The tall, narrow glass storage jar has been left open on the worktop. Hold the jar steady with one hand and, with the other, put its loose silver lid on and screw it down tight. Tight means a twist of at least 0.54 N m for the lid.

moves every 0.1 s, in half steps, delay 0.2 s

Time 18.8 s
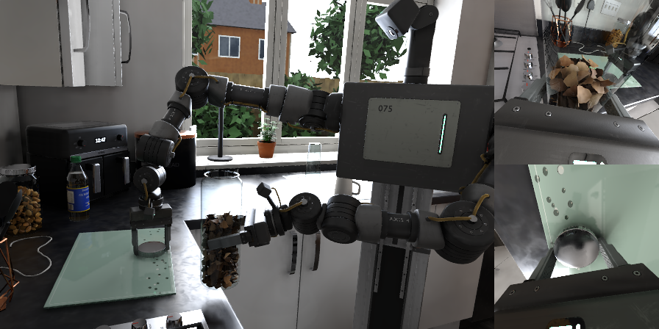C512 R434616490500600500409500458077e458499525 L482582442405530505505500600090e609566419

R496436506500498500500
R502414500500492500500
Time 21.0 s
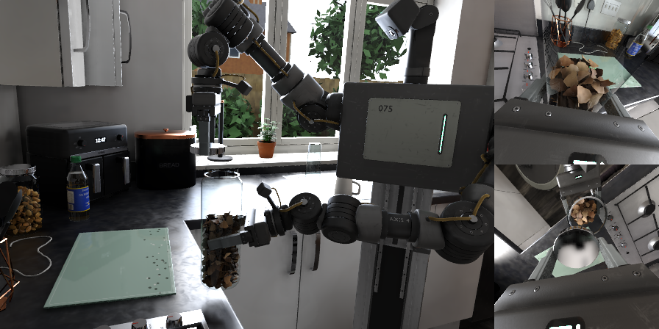C512 R479535448500600501498501400077e483449512 L482582442405530505505500600090e609566419

R527498481e501506482
R512500493e496506492
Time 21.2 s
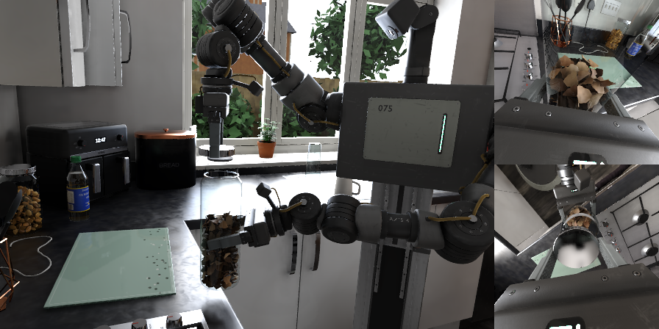C512 R484535443500600501500501400077e483450506 L482582441405530505505500600090e609566419

hold
hold
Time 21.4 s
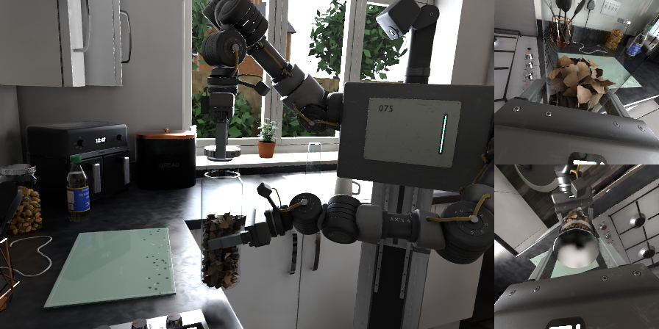C512 R486535442500600500501500400077e484450504 L482582441405530505505500600090e609566419

hold
hold
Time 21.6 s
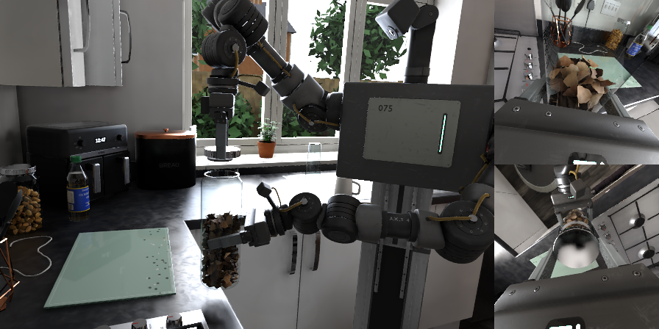C512 R486535441501600500501500400077e483451504 L482582442405530505505500600090e609566419

R504504502
R504514502
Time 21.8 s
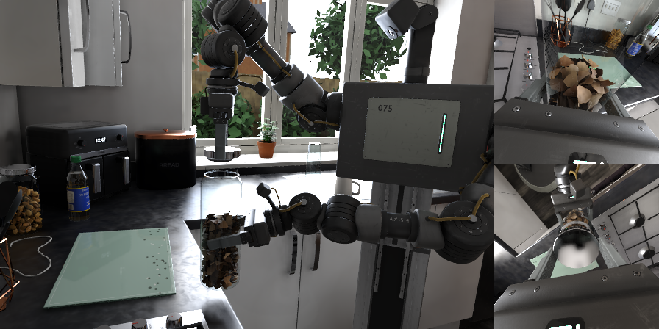C512 R486535441501600500501500400077e483451504 L482582441405530505505500600090e609566419

R502524502
R502528500
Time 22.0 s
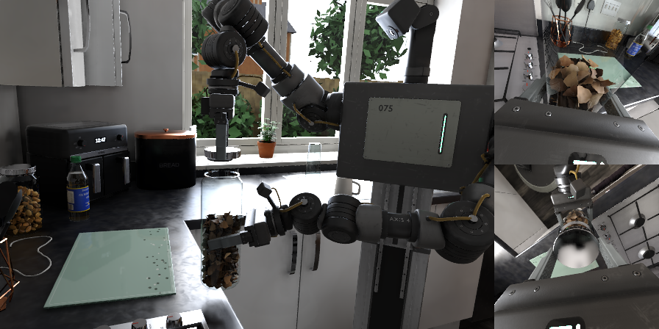C512 R486536441500600500501500400077e483451504 L482582441405530505505500600090e609566419

R502524500
R502516500
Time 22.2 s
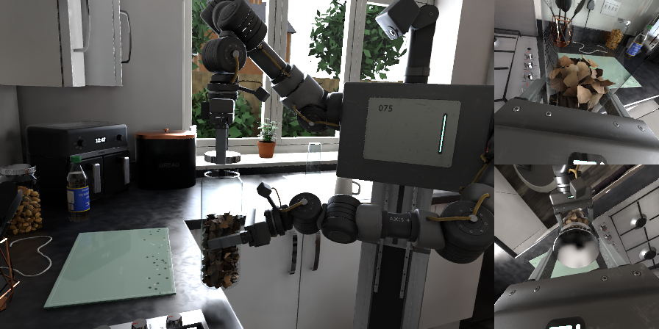C512 R486539442500600500501500400077e482452503 L482582442405530505505500600090e609566419

R504512502
R504510502
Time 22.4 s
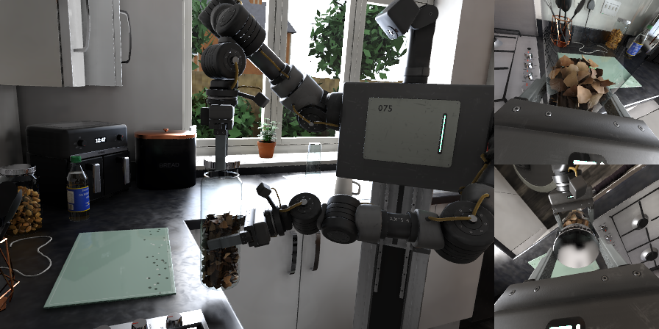C512 R486541441501600500501500400077e482453502 L482582441405530505505500600090e609566419

hold
hold
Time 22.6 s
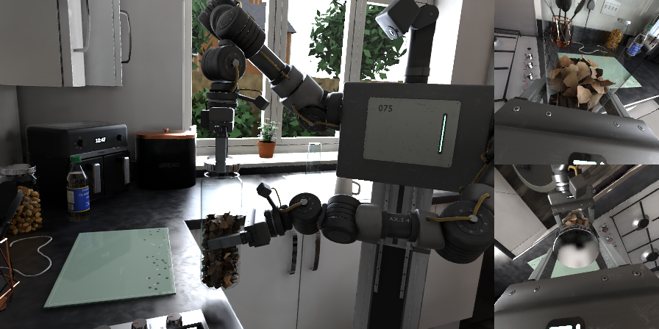C512 R486543441501600500501500400077e481454502 L482582441405530505505500600090e609566419

hold
hold
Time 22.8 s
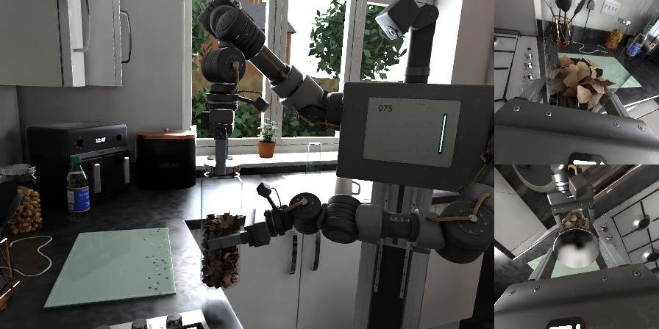C512 R486543441500600500501500400077e481454502 L482582442405530505505500600090e609566419

R504498502500502500500
R502500502500504500500
R502502500500512500500
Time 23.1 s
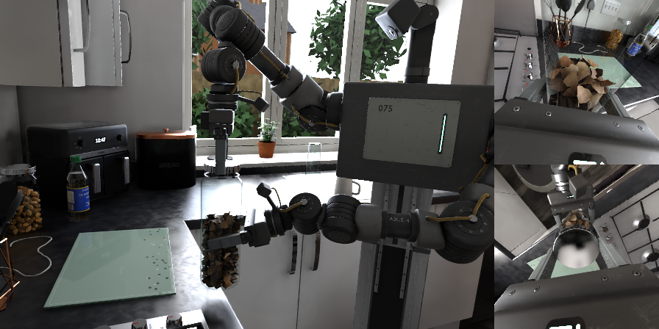C512 R486543441501600500501500400077e481454502 L482582442405530505505500600090e609566419

R502504500500526500500
R502504500500548500500
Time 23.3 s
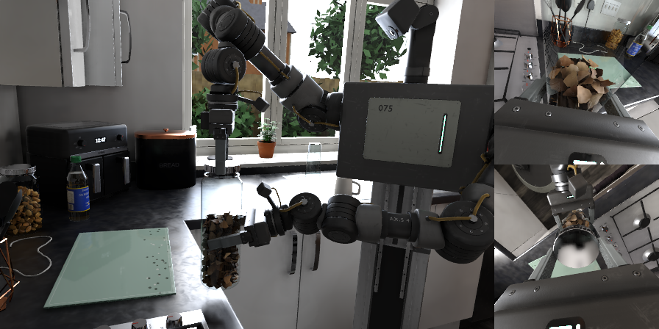C512 R486543442501600500499500400077e481454502 L482582442405530505505500600090e609566419

R504502502500570500500
R504502502500588500500
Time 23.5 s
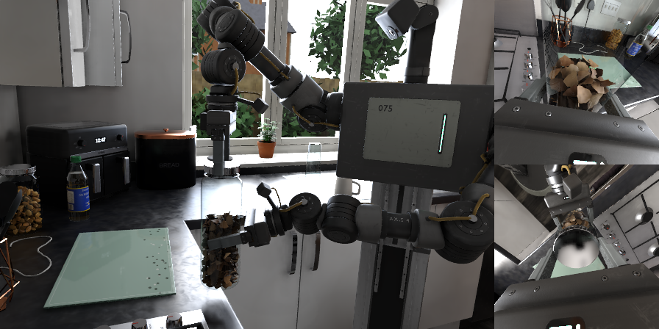C512 R486544441501600500487500401077e480455502 L482582442405530505505500600090e609566419

R504502502500600500500
R502504502500606500500
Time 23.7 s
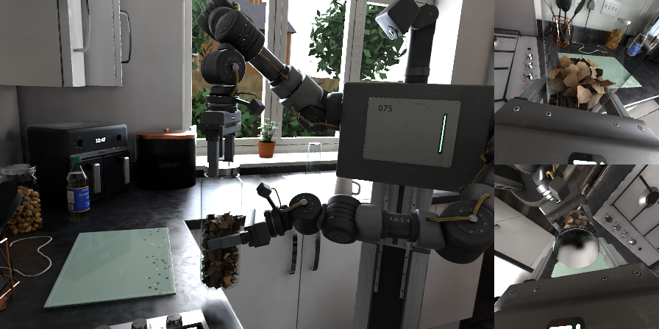C512 R486544441501600500461500408077e480455502 L482582441405530505505500600090e609566419

R502502500502606500500
R504502500502606500500
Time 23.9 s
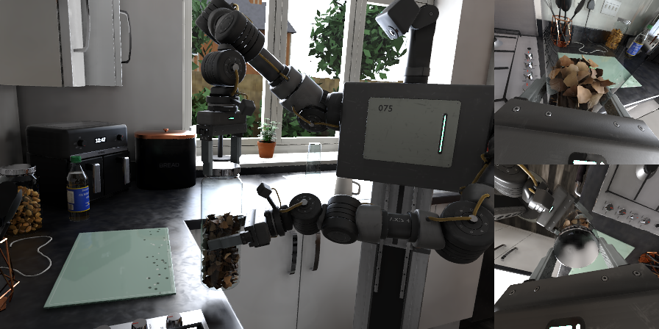C512 R486544442501600500431500428077e479456502 L482582441405530505505500600090e609566419

R504500500502608500500
R504500502500608500500
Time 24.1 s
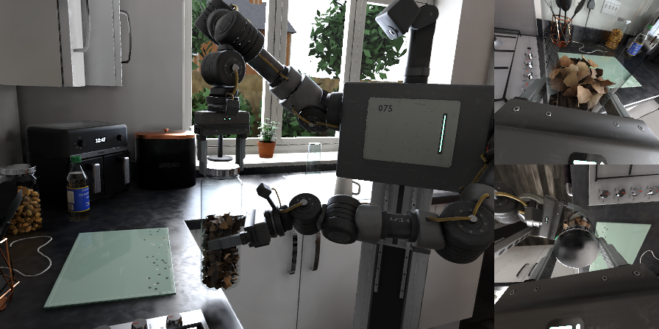C512 R486545442501600500409501458077e479457502 L482582442405530505505500600090e609566419

R504502502500606500500
R504502502500608500500
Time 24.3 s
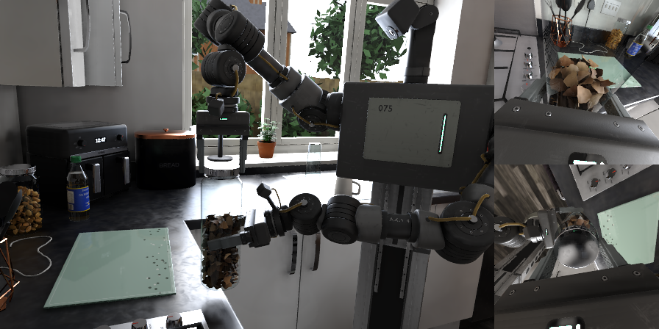C512 R486545441501600500400501495077e479457502 L482582441405530505505500600090e609566419

R504502500502608500500
R504502500502606500500
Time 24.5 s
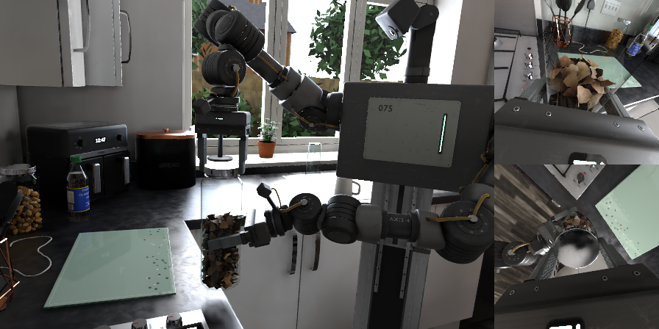C512 R487545442500600500405500532077e478458502 L482582442405530505505500600090e609566419

R504502500500608500500
R504502500500608500500
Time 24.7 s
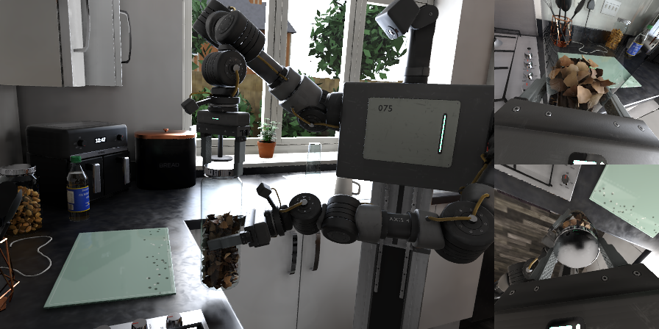C512 R486545442500600500424500565077e478458502 L482582442405530505505500600090e609566419

R502502502500608498500
R502502502500608498500
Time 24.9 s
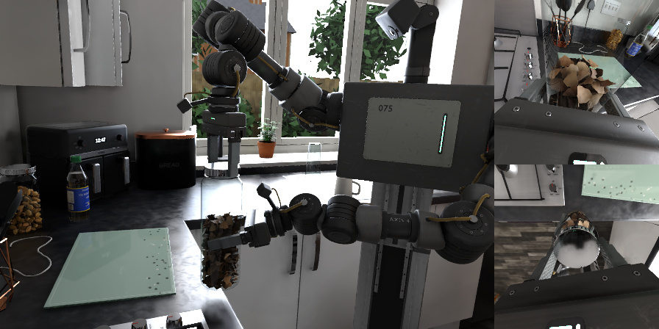C512 R487545441500600500453500588077e477459501 L482582441405530505505500600090e609566419

R504500500500608500500
R504502500500608500500
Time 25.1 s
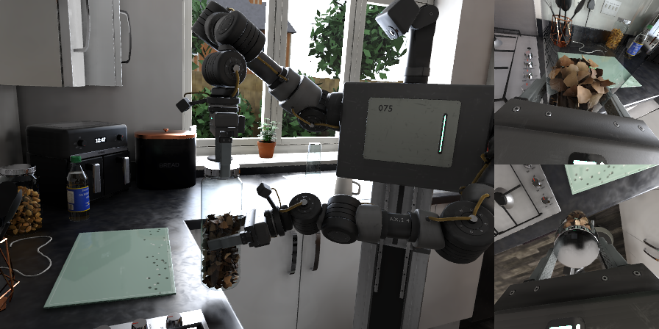C512 R487545442500600500489500599077e477459501 L482582442405530505505500600090e609566419

R504502500500608500500
R502502500500608498500
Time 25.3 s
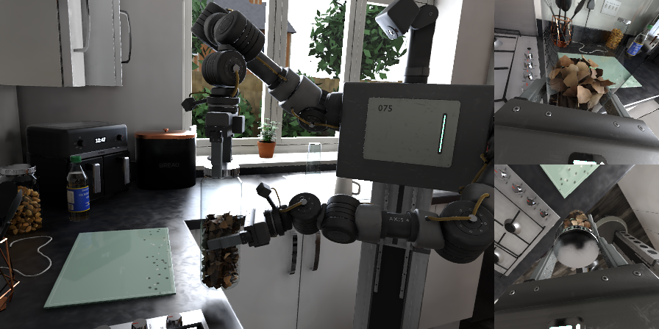C512 R486545441500600500527500596077e477460501 L482582442405530505505500600090e609566419

R502502500500608498500
R502502500500600500500
